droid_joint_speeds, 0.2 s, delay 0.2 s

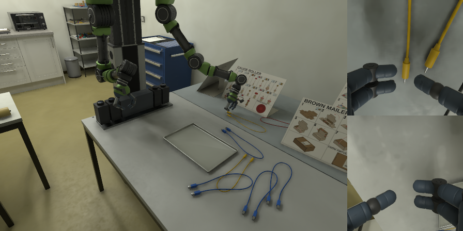R joints -7 -18 135 -37 -108 -92, 367 -239 897, 21 10 -97, 3 99 10, 21, tips 0 -20 129, 12 18 131, -12 18 131. L joints 34 33 48 29 -99 66, 545 488 749, -9 10 -99, 14 -98 -11, 22, tips 0 20 129, 12 -19 131, -12 -19 131. Torso joints 623. Base. Camera 1356 -636 1479, -69 51 -51, 58 81 3

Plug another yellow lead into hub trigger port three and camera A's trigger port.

[0.00, 0.00, 0.00, 0.00, 0.00, 0.00, 0.83, 0.000, 0.000, 0.000, 0.000, 0.000, 0.000, 0.000, 0.000, 0.000, -0.01, 0.11, -0.31, 0.00, 0.18, -0.09, 0.83, 0.000, 0.000, 0.000, 0.000, 0.000, 0.000, 0.000, 0.000, 0.000, 0.000, 0.000, 0.000, 0.00]
